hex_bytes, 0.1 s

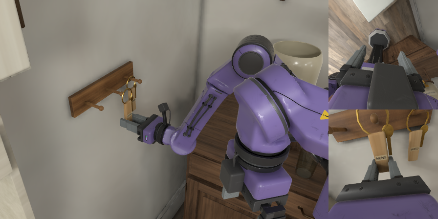R -118 598 854, -86 0 52, 52 0 86, 31. L 130 405 318, 0 100 0, -24 0 97, 94. Camera 1702, 0 54 84, 100 -1 0

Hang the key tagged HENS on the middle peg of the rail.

7FE7FF89D800800800FF7800800800800800800000
